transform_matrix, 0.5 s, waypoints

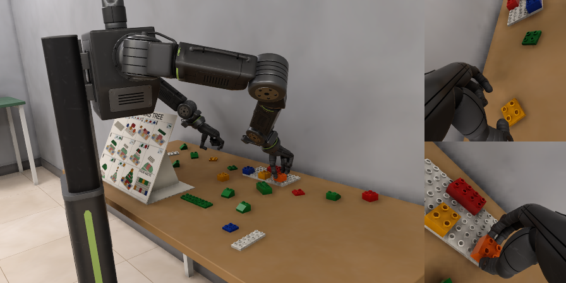R 520 -76 38, 0 0 -100, 95 31 0, 26, tips 13 19 104, 20 57 105, 5 57 105, -9 36 47, -18 35 43. L 434 320 42, 0 0 -100, -81 59 0, 28, tips 13 -11 90, 13 -67 91, 5 -37 62, -8 -34 56, -18 -33 50. Base. Camera -147 -1202 506, 35 90 -25, 92 -38 -8
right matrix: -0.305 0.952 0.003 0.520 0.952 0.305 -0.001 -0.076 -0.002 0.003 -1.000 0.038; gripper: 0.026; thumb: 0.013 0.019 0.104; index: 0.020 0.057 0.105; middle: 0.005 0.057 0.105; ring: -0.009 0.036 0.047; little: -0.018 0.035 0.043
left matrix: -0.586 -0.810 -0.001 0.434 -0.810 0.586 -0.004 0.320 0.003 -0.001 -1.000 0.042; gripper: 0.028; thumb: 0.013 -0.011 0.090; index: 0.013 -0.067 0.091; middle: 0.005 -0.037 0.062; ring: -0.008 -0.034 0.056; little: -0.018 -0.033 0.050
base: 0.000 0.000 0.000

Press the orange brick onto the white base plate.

right matrix: -0.305 0.952 0.003 0.520 0.952 0.305 -0.001 -0.077 -0.002 0.003 -1.000 0.038; gripper: 0.011; thumb: 0.015 0.045 0.096; index: 0.018 0.043 0.101; middle: 0.004 0.044 0.101; ring: -0.008 0.036 0.047
left matrix: -0.586 -0.810 -0.001 0.435 -0.810 0.586 -0.003 0.319 0.003 -0.001 -1.000 0.043; thumb: 0.013 -0.012 0.090; middle: 0.004 -0.037 0.062; little: -0.018 -0.032 0.050
